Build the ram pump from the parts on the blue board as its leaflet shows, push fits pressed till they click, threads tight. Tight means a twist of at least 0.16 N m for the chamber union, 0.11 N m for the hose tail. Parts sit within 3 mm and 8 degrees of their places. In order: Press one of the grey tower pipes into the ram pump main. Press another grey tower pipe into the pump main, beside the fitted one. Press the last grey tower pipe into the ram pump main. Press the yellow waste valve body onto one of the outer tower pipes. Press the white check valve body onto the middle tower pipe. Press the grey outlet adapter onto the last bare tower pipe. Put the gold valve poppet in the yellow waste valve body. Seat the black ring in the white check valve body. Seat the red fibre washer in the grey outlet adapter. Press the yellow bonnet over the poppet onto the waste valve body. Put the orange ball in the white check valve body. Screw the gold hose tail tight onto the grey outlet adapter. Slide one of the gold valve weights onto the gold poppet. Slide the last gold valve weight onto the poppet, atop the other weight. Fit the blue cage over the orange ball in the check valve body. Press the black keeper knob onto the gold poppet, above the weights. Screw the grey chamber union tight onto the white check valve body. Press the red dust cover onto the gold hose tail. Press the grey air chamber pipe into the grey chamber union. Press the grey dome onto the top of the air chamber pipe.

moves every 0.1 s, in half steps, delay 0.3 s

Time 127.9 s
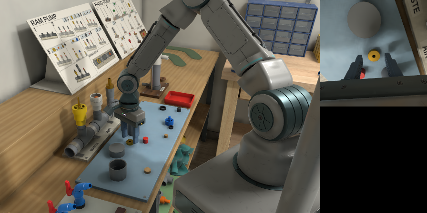C528 R477657471501600499424501564046e529527465

R500500500
R502500500500498500460
R502500500500498500460
R500500500500500500466
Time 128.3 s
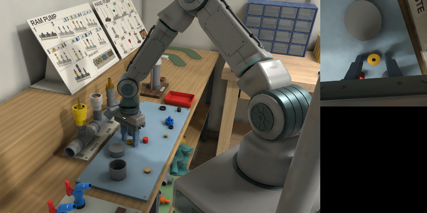C528 R477659471501600499424501565046e528528465

hold
hold
hold
hold
hold
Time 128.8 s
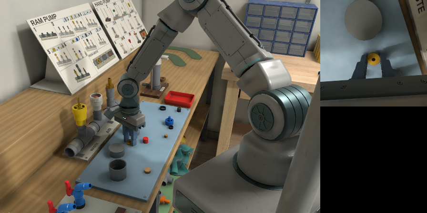C528 R477659471501600499423501564026e528528465

R498478500500502500500
R496452499500504500500
R484422497500510500500
R470406496500516500500
R454400497500520500500
R444402495500522500500
R436408494500522500500
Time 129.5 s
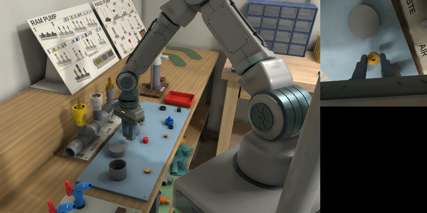C528 R475648471500600500427501568026e532520461

R432410493500520500500
R430412495500520500500
R428414494500520500500
R426414494500520500500
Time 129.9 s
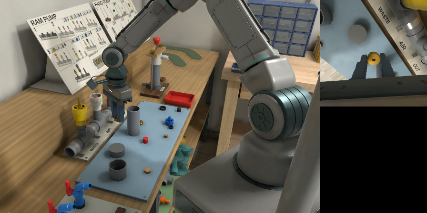C528 R463628470500600500438500578026e531515455

R426418494500520500500
R422428493500520502500
R422446493500518502500e453528491
R442484495500514500500
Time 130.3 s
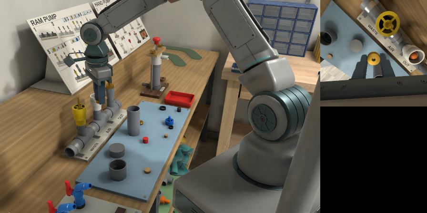C528 R449611469501600500449501586026e525514449

R469520500500510500500
R491526502
hold
hold
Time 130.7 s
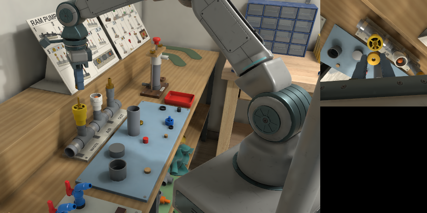C528 R435603467501600499459501591026e517519448

hold
R500500500
R500508500
R500524500
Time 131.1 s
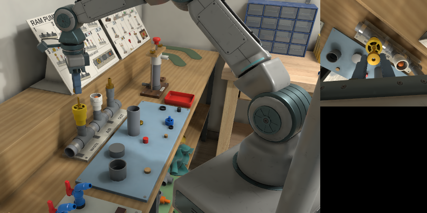C528 R435606468500600499461501592026e517520449

R502536500
R502538500
R500532500
R500530500
R500530500
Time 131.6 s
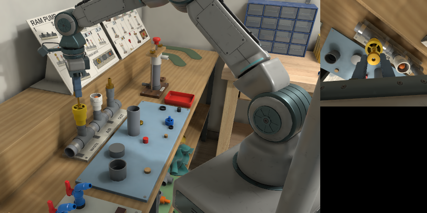C528 R435611468500600499461501592026e516522450

R502530500
R502522500
R500512500
R500502500
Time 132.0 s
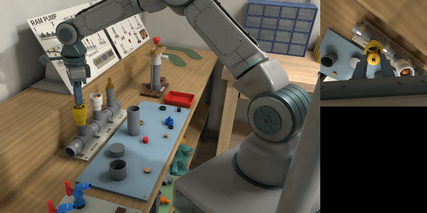C528 R435617468500600499461501592026e514524451

hold
hold
R500502500500500500516
hold
